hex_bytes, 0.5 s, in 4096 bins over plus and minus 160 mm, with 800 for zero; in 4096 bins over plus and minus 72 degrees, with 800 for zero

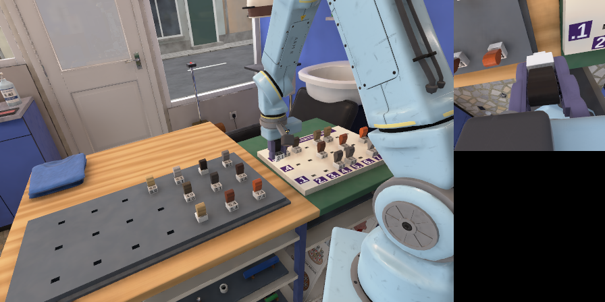R 92 368 631, -1 100 0, 91 1 41, 25. Base. Camera 495, -5 48 88, 99 10 0

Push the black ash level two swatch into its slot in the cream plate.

6F9D2B8B07F6803808FFF800800800
